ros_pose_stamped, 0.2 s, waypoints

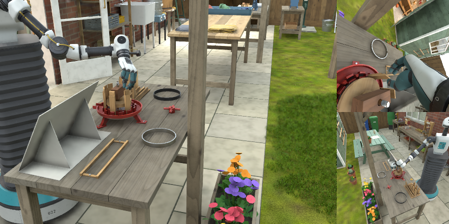R 384 -661 964, -35 -8 -93, 12 -99 4, 20, tips 15 29 124, 24 64 126, 6 64 125, -10 41 64, -21 39 59. Base. Camera -299 -2093 1509, 50 77 -40, 84 -55 -1
pose: {position: {x: 0.3835, y: -0.6610, z: 0.9643}, orientation: {x: 0.982, y: 0.055, z: -0.178, w: 0.029}}
gripper: {position: 0.0198}
thumb: {thumb_x: 0.0150, thumb_y: 0.0294, thumb_z: 0.1242}
index: {index_x: 0.0235, index_y: 0.0642, index_z: 0.1259}
middle: {middle_x: 0.0064, middle_y: 0.0641, middle_z: 0.1253}
ring: {ring_x: -0.0097, ring_y: 0.0408, ring_z: 0.0643}
little: {little_x: -0.0214, little_y: 0.0393, little_z: 0.0594}
base: {forward: 0.0000, left: 0.0000, turn_left: 0.000}

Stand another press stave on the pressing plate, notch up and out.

pose: {position: {x: 0.4169, y: -0.5989, z: 0.9831}, orientation: {x: 0.978, y: 0.111, z: -0.175, w: 0.034}}
gripper: {position: 0.0205}
thumb: {thumb_x: 0.0150, thumb_y: 0.0293, thumb_z: 0.1239}
index: {index_x: 0.0240, index_y: 0.0648, index_z: 0.1254}
middle: {middle_x: 0.0065, middle_y: 0.0645, middle_z: 0.1250}
ring: {ring_x: -0.0097, ring_y: 0.0398, ring_z: 0.0656}
little: {little_x: -0.0216, little_y: 0.0397, little_z: 0.0585}
base: {forward: 0.0002, left: 0.0002, turn_left: 0.000}
